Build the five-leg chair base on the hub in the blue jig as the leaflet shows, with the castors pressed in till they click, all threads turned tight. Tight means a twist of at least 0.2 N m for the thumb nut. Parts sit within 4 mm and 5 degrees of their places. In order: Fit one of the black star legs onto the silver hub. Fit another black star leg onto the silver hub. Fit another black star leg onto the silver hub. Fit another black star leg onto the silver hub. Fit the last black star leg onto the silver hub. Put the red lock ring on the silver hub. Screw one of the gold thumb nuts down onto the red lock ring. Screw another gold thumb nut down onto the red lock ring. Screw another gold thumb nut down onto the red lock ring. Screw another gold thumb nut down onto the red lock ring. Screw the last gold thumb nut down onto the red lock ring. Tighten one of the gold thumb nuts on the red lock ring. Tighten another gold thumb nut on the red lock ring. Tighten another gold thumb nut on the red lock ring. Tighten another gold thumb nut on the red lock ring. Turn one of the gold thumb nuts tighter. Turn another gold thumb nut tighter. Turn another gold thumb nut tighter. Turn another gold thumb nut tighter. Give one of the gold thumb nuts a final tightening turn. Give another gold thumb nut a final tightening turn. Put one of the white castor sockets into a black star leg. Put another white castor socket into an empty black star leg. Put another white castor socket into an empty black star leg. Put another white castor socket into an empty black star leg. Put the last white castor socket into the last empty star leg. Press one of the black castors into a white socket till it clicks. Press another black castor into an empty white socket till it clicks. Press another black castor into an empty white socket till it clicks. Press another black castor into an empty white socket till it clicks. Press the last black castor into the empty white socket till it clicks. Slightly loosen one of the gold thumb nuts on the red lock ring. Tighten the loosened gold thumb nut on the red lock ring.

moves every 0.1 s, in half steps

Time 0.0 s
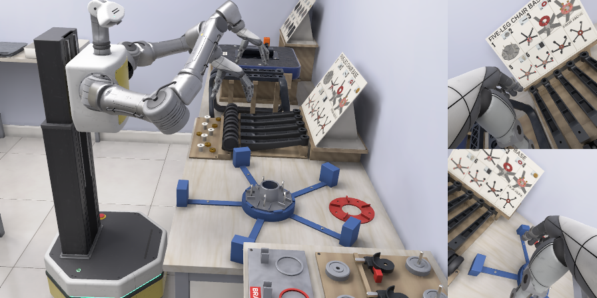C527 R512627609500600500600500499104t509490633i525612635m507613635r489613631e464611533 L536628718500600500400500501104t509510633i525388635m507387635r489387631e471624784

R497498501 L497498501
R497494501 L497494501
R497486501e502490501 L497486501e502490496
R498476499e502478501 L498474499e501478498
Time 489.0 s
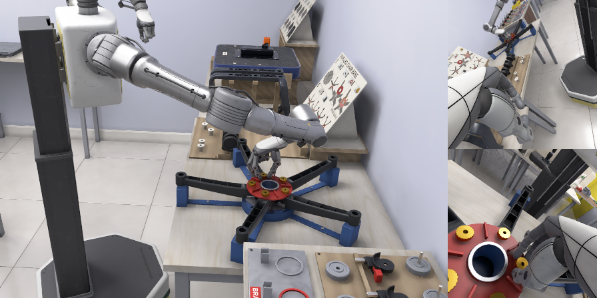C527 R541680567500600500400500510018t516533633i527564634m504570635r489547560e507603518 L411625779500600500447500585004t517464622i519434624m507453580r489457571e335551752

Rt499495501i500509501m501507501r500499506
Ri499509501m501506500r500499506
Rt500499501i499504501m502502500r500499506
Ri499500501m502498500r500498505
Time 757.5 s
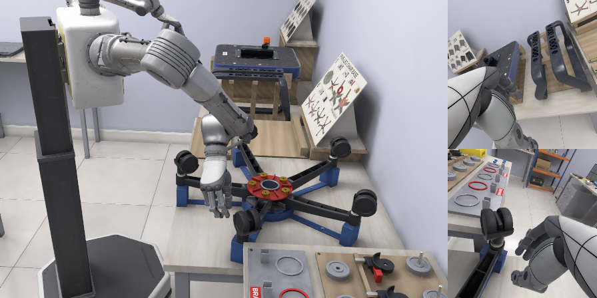C527 R509670501529595489465500406027t515529634i526572635m507573635r490544571e474561484 L445625777500600500408500461053t511496634i517402636m507453580r489456571e335558753

R496500498
hold
hold
hold
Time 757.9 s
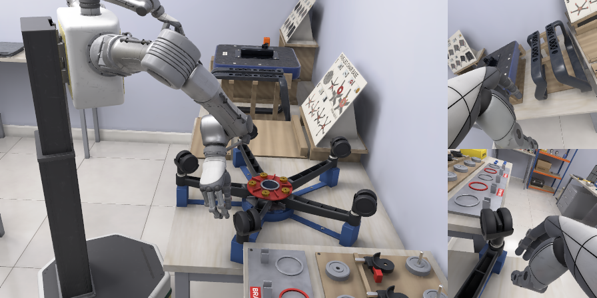C527 R508670501529595489465500406027t515529634i526572635m507573635r490544571e474561484 L445625777500600500408500461053t511496634i517402636m507453580r489456571e335558753

hold
R499500502
hold
hold
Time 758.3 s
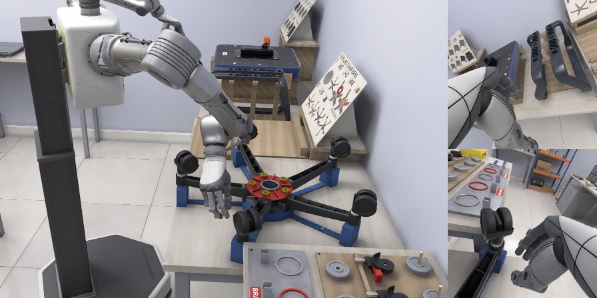C527 R508670501529595489465500406027t515529634i526572635m507573635r490544571e474561484 L445625777500600500408500461053t511496634i517402636m507453580r489456571e335558753

hold
R504508497499500497500t500502500i500497500m500496500
R509518496500498496500t500503501i500495500m500495500
R512524495498498495500i500495500m500495500
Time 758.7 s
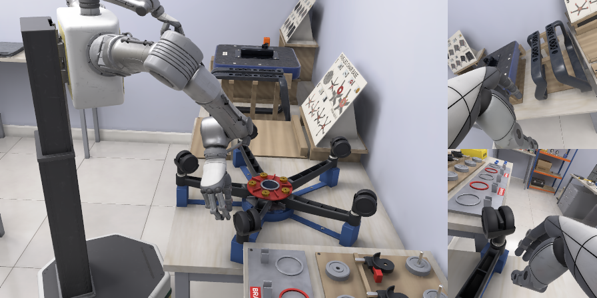C527 R509672501530595489465500406023t515531634i526570635m507570635r490544571e476562484 L445625777500600500408500461053t511496634i517402636m507453580r489456571e335558753

R512522495498500495500t501504500i500495500m500495500
R512522495498500495500t501505500i500495500m500495500
R509520496498500495500t501506500i500495500m500495500e525508514
R509516496500500496500i500495500m500495500
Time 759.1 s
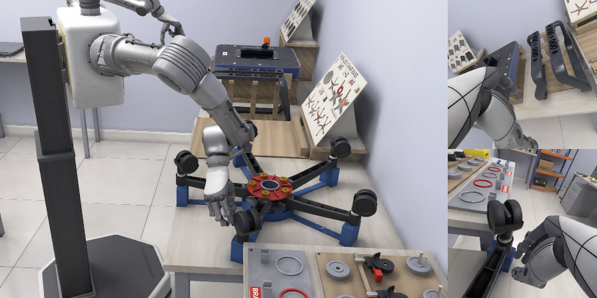C527 R512677500533593488465500406013t516535634i526564636m507564636r490544571e480565487 L445625777500600500408500461053t511496634i517402636m507453580r489456571e335558753

R512512495499500497500t501505500i500495500m500495500
R512510495t501505500i500495500m500495500
R510506494t501505500i500494500m500494500
R505504496t501505500
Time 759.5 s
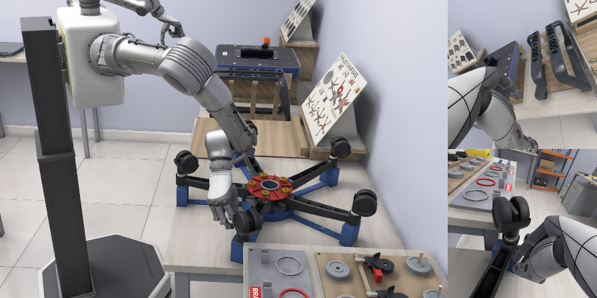C527 R515680499535593487465500406000t517542635i526558636m507557636r490544571e483566488 L445625777500600500408500461053t511496634i517402636m507453580r489456571e335558753

Rt500504499i499497499m500498499
Rt502516494i498492497m499492496r500500499
Rt504530486i496485493m499486492r500500497
R500498500t504531485i496484493m499486492
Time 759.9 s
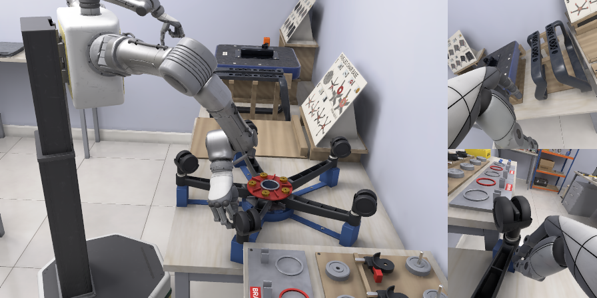C527 R515680499535593487465500406000t518548633i527555635m505551633r490544570e483566488 L445625777500600500408500461053t511496634i517402636m507453580r489456571e335558753

R503498499t502520491i496488495m500493496r500500497
R509498496t501507497i496494498m501503502r500500497
R515498494t499495501i496500500m501509505r500500497
R516500493t499494501i498500500m501509505r500500497
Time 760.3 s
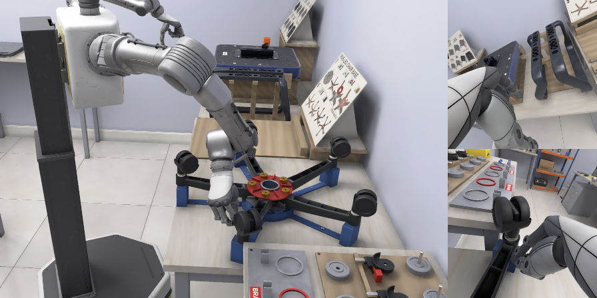C527 R516680499534593487465500406000t519551632i527555636m506545630r490544566e483566488 L445625778500600500408500461053t511496634i517402636m507453580r489456571e335558753

Rr500501497
Rt499496500i501500500r499501498
Ri501501500r500501500
Rt499496500i501501501r500500502
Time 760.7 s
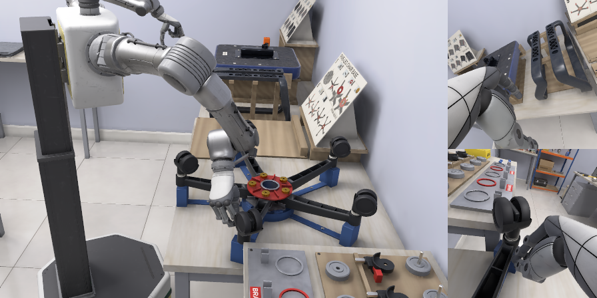C527 R516680498534593487465500406000t518548631i527554635m506547631r489545563e483566488 L445625778500600500408500461053t511496634i517402636m507453580r489456571e335558753

Ri501502501
R514502496t499496500
R517502494t499496500i502503501
hold
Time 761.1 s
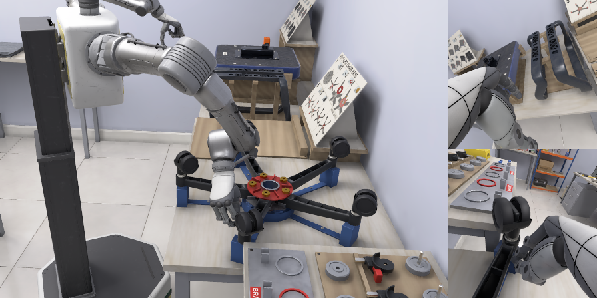C527 R516680498534593487465500406000t518547631i526554635m506547631r489545565e483566488 L445625778500600500408500461053t511496634i517402636m507453580r489456571e336558753

Ri502504502
Rt499496501m500507504
hold
hold
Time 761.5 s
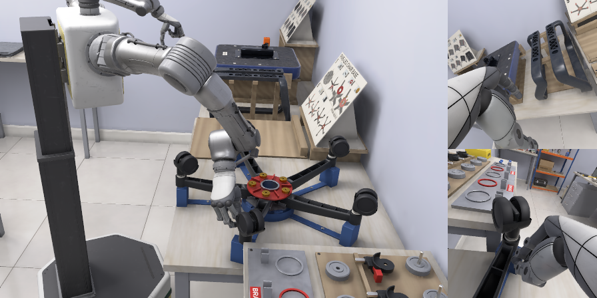C527 R517680498534593487465500406000t518545631i526553635m506550633r489545565e483566488 L445625778500600500408500461053t511496634i517402636m507453580r489456571e336558754

R513500493i503505501
R517500494t500499500
Ri503506502
Rm500499500
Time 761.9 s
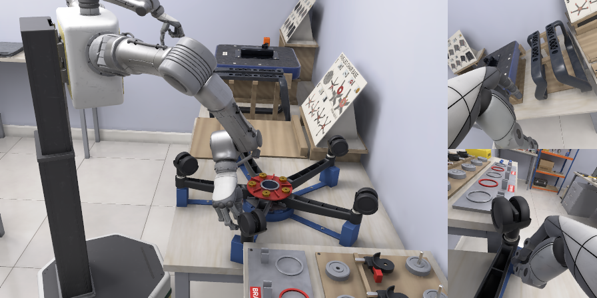C527 R518680497534593487465500406000t517542632i526552635m506554635r489545565e483566488 L445625778500600500408500461053t511496634i517402636m507453580r489456571e336558753

R510500499
Rt501507498i502503501m500496498r500500501
Rt504521491i500495497m499490494
R514502496t507532482i497488493m499484489r500500499
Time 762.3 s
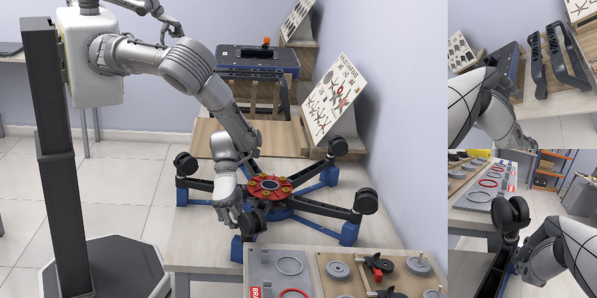C527 R518680497534593487465500406000t518548630i527553635m504548632r489545566e483566488 L445625778500600500408500461053t511496634i517402636m507453580r489456571e336558753

Rt505524487i498491495m500489493r500501497
R517498498t502511494i498497499m501499500
R519498499500498496500t500501499i499501502m501507505r500501497
Rt499493502i500505503m501510506r500501497
